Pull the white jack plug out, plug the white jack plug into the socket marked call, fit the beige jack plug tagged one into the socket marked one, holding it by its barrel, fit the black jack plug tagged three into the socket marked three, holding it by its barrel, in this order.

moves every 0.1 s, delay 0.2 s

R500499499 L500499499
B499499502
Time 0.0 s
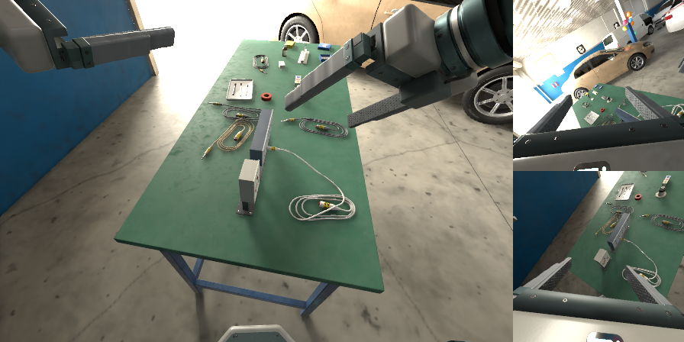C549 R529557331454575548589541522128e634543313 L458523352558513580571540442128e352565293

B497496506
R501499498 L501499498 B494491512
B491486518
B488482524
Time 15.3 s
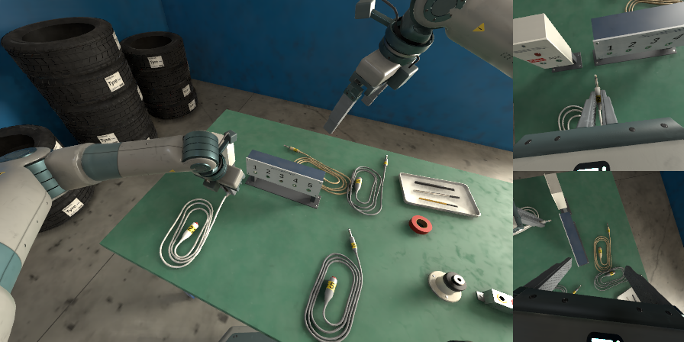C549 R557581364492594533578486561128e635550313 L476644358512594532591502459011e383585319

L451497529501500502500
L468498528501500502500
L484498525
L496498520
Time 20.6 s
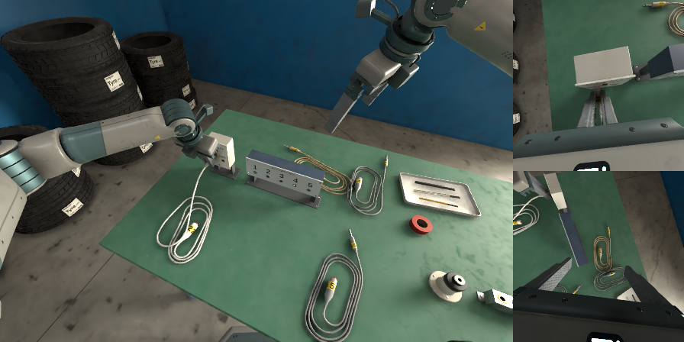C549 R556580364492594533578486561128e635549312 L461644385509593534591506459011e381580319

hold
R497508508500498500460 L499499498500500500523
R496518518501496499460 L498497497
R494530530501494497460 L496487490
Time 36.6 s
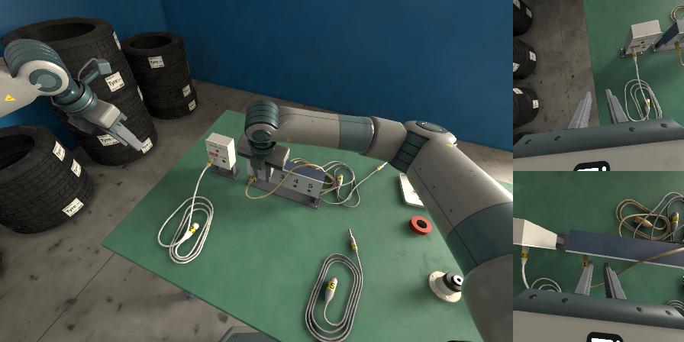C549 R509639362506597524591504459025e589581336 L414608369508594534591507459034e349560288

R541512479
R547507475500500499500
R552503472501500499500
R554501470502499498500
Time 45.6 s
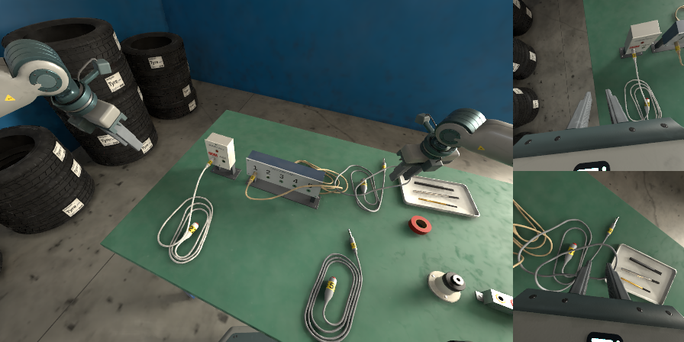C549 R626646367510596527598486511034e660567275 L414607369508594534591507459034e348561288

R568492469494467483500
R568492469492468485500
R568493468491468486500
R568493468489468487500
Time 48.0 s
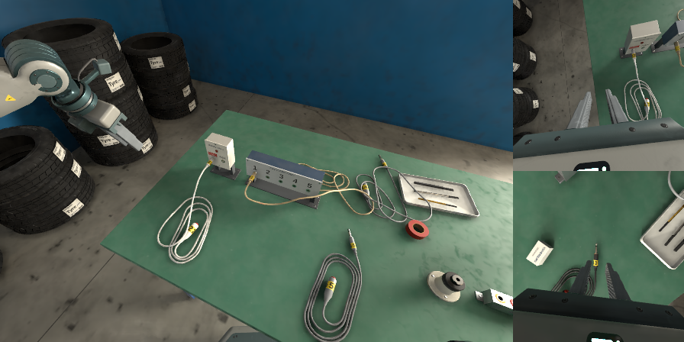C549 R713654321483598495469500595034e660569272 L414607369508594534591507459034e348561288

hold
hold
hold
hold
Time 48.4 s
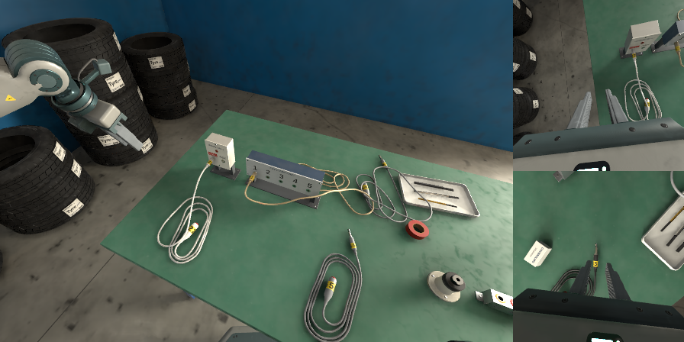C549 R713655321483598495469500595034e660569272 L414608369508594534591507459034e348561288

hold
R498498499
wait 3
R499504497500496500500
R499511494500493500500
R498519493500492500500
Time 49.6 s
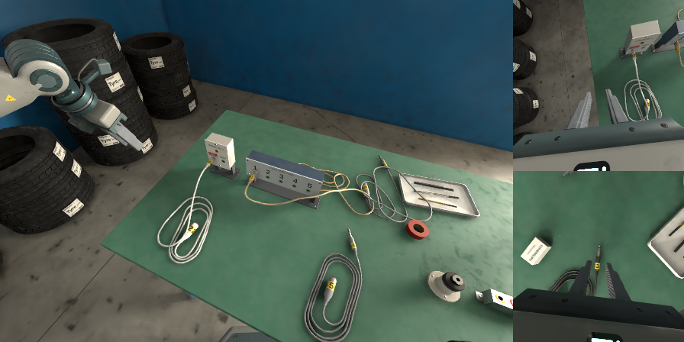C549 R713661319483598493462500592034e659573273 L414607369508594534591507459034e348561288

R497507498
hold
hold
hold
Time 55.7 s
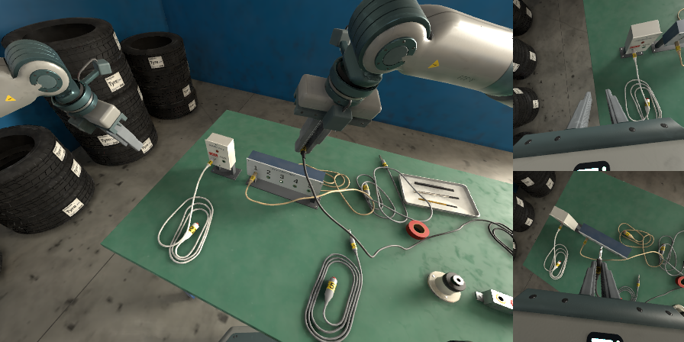C549 R525593342483594528598520492011e618550326 L414608369508594534591507459034e349561288

R475566487497514504500e472547512
R475566488497514504500
R477566490497514504500
R481562495498512503500
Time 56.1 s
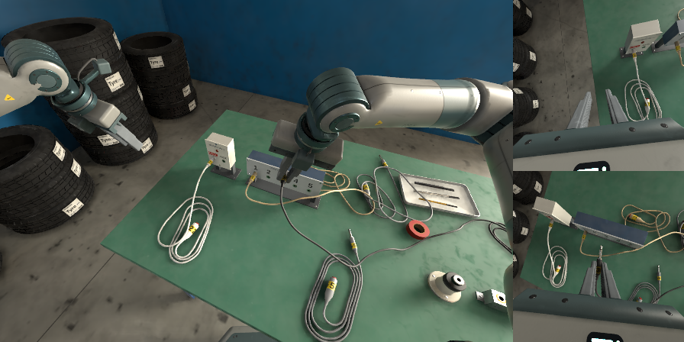C549 R516615338484595527594523476011e609564331 L414607369508594534591507459034e349560288

R487557500498510503500
R496547509499507502500e500533492
R505537519e511522489
R511524525e515509490
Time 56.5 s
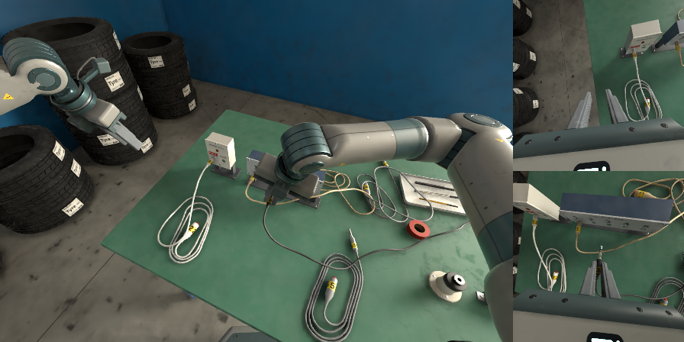C549 R510635337484595526589525463011e604580331 L414607369508594534591507459034e349560288

R513514525
R510506521
R507501515
R505499509
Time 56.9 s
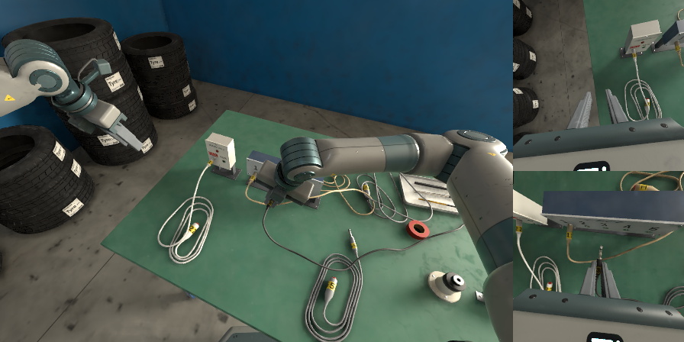C549 R513644345484595526588525460011e608582328 L414608369508594534591507459034e348560288

R503499505
R502499502
hold
hold
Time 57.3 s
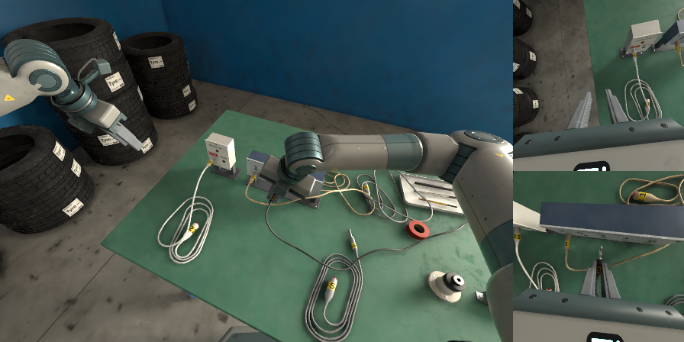C549 R514644348484595526588526460011e610582327 L414608369508594534591507459034e349560288

hold
hold
hold
R503500499
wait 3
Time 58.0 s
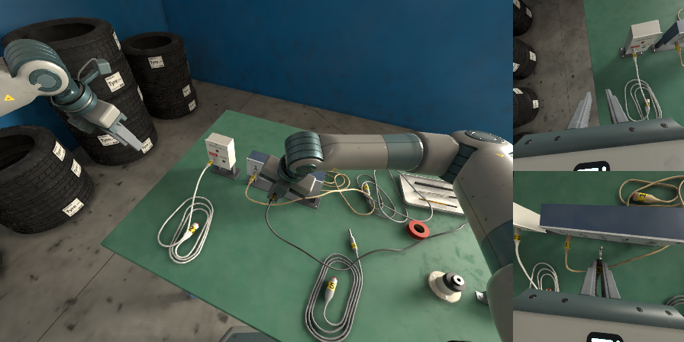C549 R514644349484595526588526460011e610582327 L414608369508594534591507459034e349560288

hold
R502499499
R503499501
R504500502
R504500504
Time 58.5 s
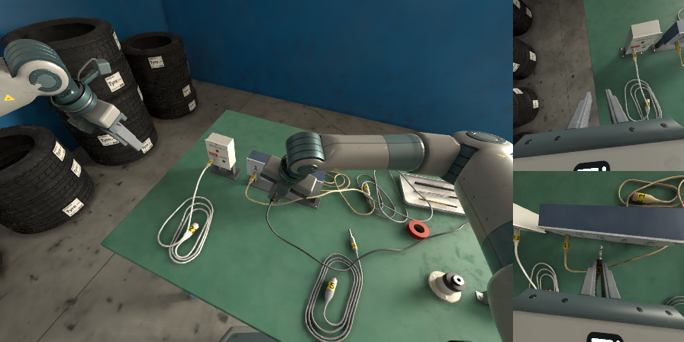C549 R515644349484595526588526460011e611582327 L414608369508594534591507459034e349560288

R504499505
R504499506
R504499506
R504499506
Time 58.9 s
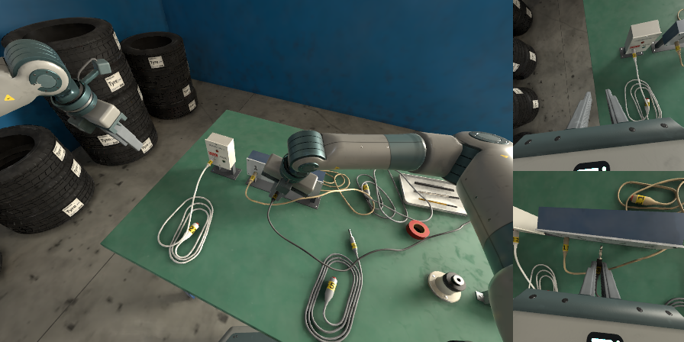C549 R516644350484595526588526460011e611582326 L414608369508594534591507459034e349560288

R504499505
R504499505
R503499505
R504499506
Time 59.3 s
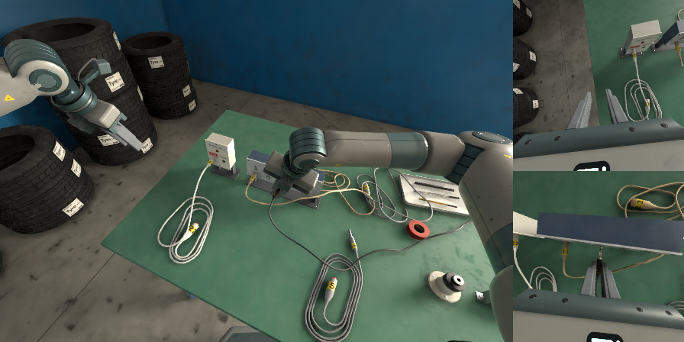C549 R517644352484595526588526461011e612582326 L414608369508594534591507459034e349560288

R504499506
R504499506
R504499506501501500500
R505500507
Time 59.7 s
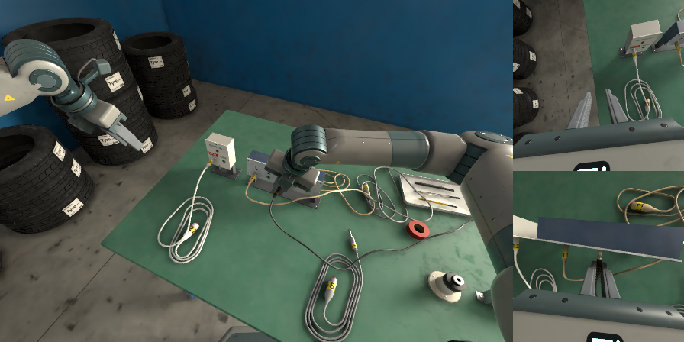C549 R518644355484595526588526461011e613581326 L414608369508594534591507459034e349560288

R505500508
R505500508
R505499507501500499500
R506500508502501499500
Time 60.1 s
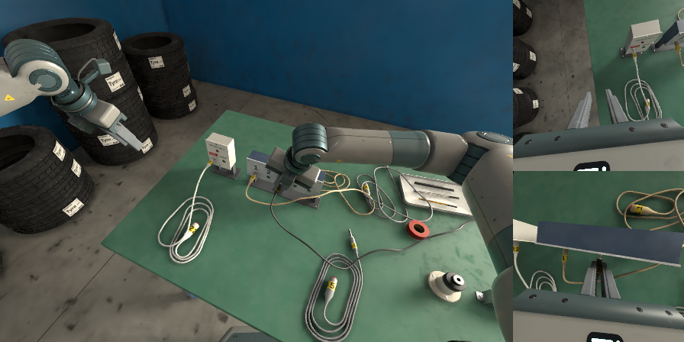C549 R519645356484595526588526460011e614581326 L414608369508594534591507459034e349560288

R506500510
R507500512e502496500
R507500513
R507500511
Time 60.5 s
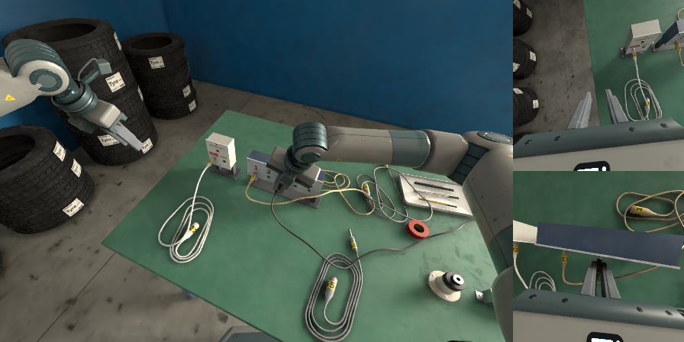C549 R519645358484595527588526460011e614581326 L414608369508594534591507459034e349560289

R506500509
R505500507502501499500
hold
hold
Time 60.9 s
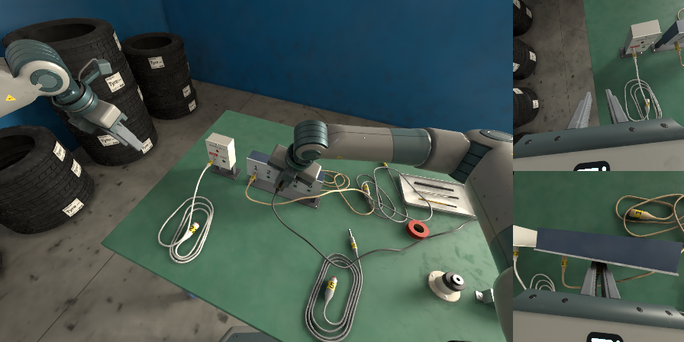C549 R520645360484595527588526460011e614580326 L414608369508594534591507459034e349560289

hold
hold
R503499502501500500500
R501499498
R500499496500500500500
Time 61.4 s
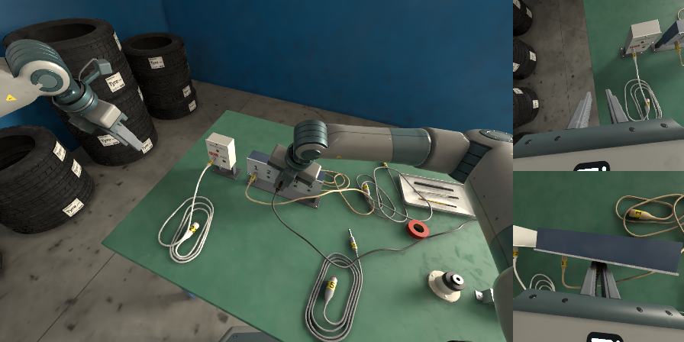C549 R520645360484595527588526460011e614580326 L414608369508594534591507459034e349560289

hold
R500499496
hold
hold
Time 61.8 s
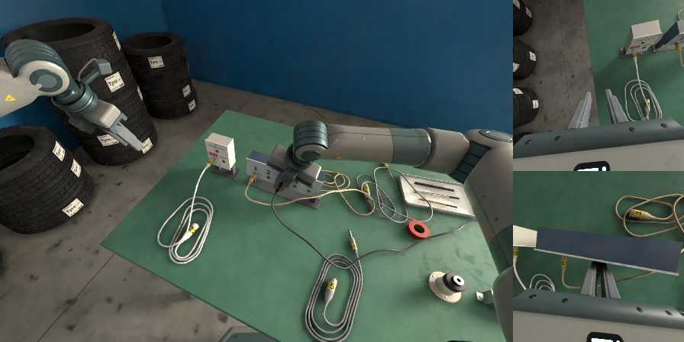C549 R519645358484595527588526460011e614580325 L414608369508594533591507459034e349560288

hold
hold
R501499499500500500500
hold
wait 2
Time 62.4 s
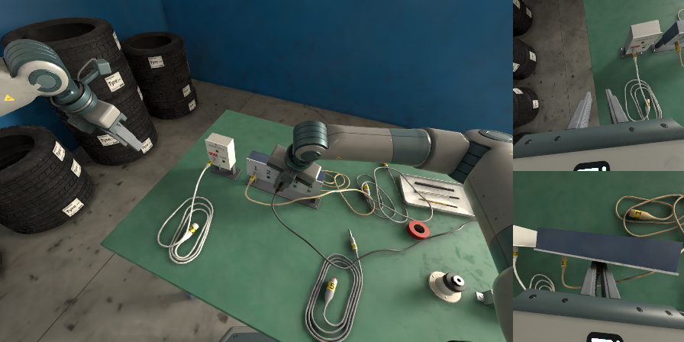C549 R520645359485595527588526460011e614580325 L414608369508594534591507459034e348560288

hold
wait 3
R501499499500500500523
hold
hold
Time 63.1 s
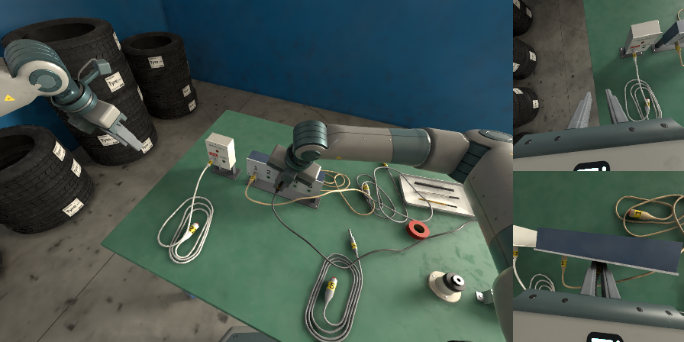C549 R520645359485595527588526460013e614580326 L414608369508594534591507459034e349560288

hold
R501497498
R501486492
R503474485
R508463479
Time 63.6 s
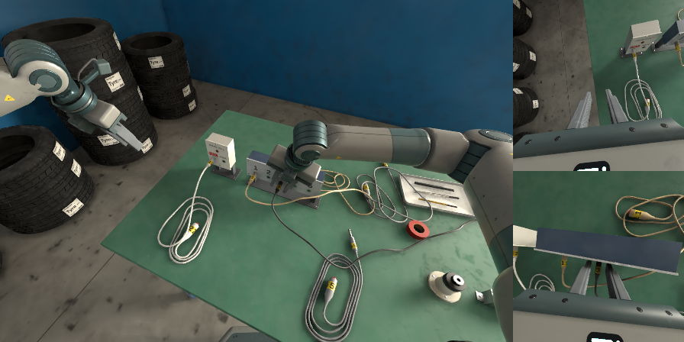C549 R520644359485595527588525460034e614580326 L414608369508594534591507459034e349560288

R516459476501500498500
R530463476503501494500
R544471476504501492500e524474489
R557482477503501492500
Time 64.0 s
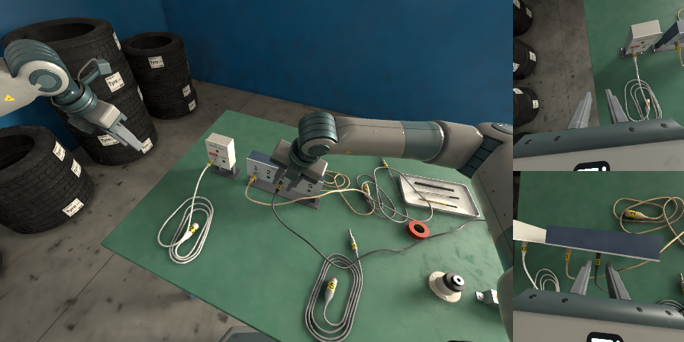C549 R522633353485595528588525461034e617573325 L414608369508594534591507459034e349560288

R565490477501501493500
R570496479498500493500
R571499481496499493466e552488455
R572501484495499493500e550489451
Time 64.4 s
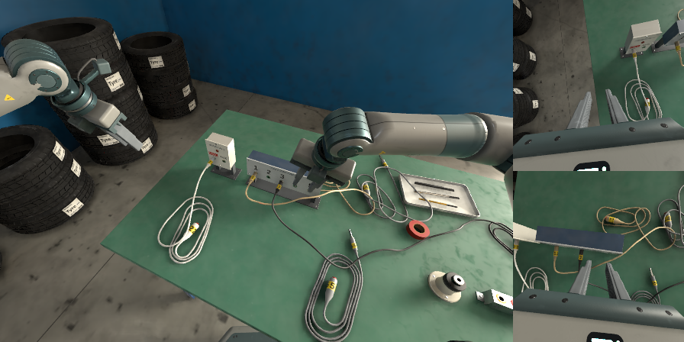C549 R540627345494595531590519460034e631567316 L414607369508594534591507459034e349560288

R571503487496499494500e546489448
R571504490498500494500e544491445
R572505493499500494500e542492442
R572506496501500494500e536493442
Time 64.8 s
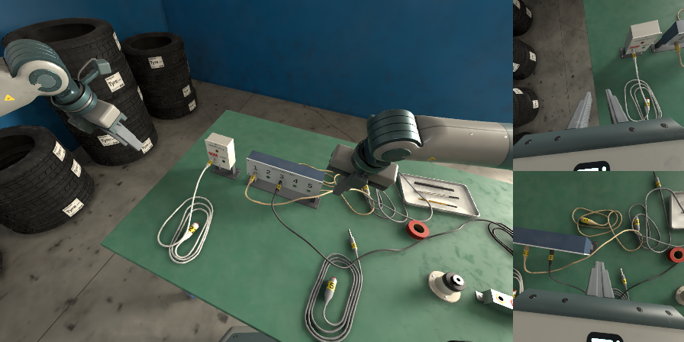C549 R563628341500596527591511461000e647564299 L414608369508594534591507459034e348560288

R572507498502500493500e533494442
R572507499503500493500e528493443
R572507500503500493500
R572507499501500493500
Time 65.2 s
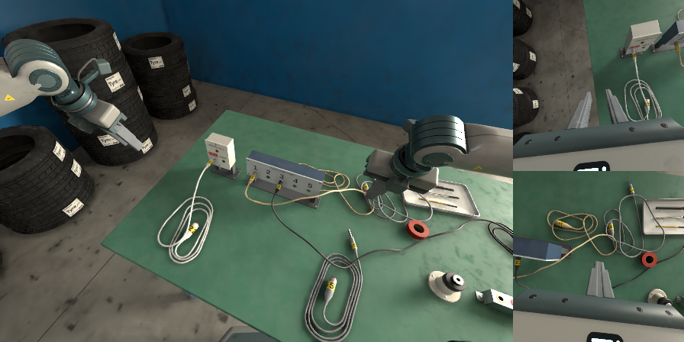C549 R586630340506596528592505461000e658562279 L414607369508594534591507459034e348560288

R572508499500499494500
R571510499
R569513501
R563519503500500501500
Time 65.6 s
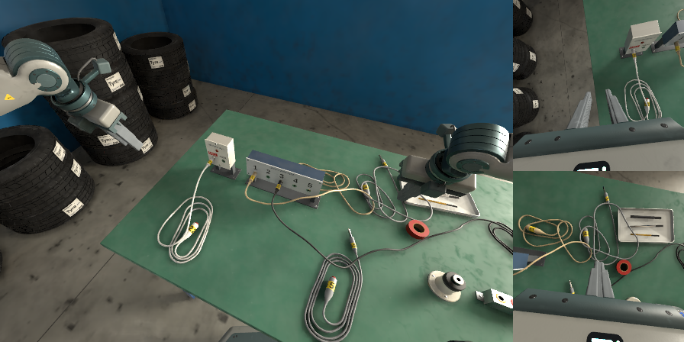C549 R610633340513595529592499462000e664559262 L414607369508594534591507459034e348560288

R554526505500500502500
R538531507
R524532508
R512526507
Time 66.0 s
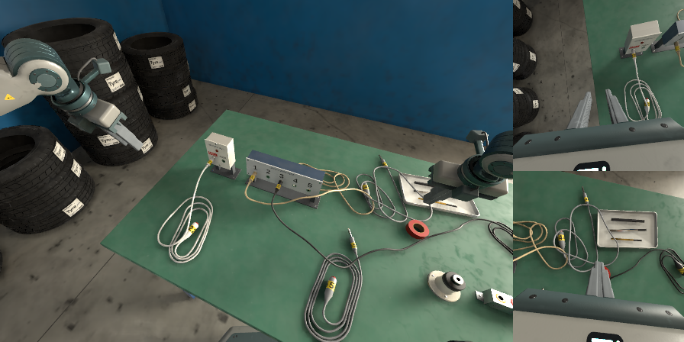C549 R630640341512595528593500462000e666558251 L414607369508594534591507459034e348560289

R505519505
R502511503
R500506502501500500500
hold
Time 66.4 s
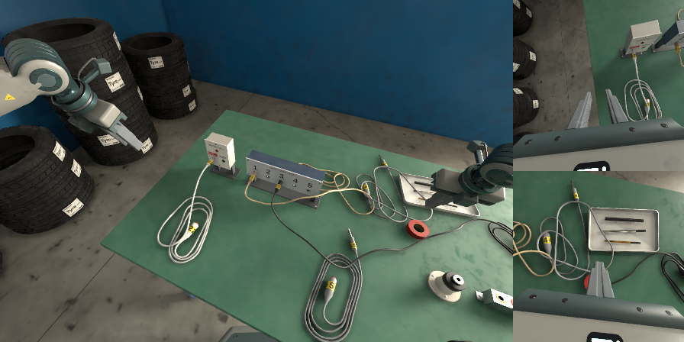C549 R634648343511595528593500462000e666560253 L414607369508594534591507459034e348560288

R500501500
R500500499
hold
hold
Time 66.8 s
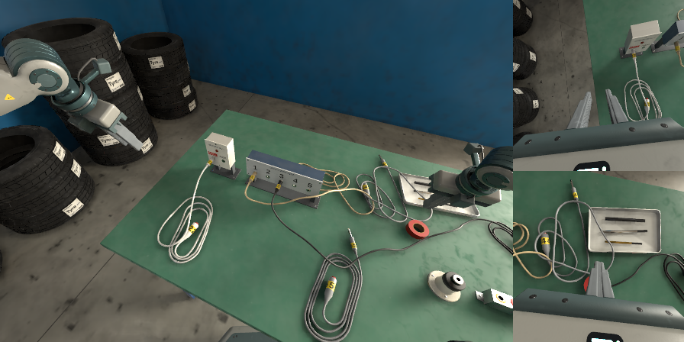C549 R634650344511595529593500462000e666560253 L414607369508594534591507459034e348560288

hold
hold
R499499499
R498498499
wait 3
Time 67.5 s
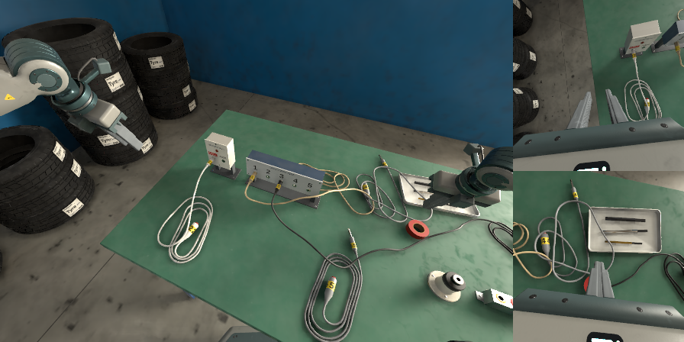C549 R634650344511595529593500462000e666560253 L414607369508594534591507459034e348560288

R500501500500499500500
R501510503497497501500
R502520507494494502500
R502529508493493502500
R502533508494493502500e494509524
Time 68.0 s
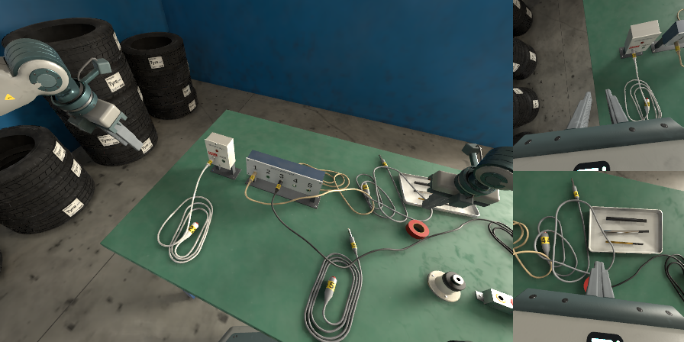C549 R634652345510596526594500465000e666561256 L414607369508594534591507459034e348560289

R499531506
R494525505
R484516505
R475508507
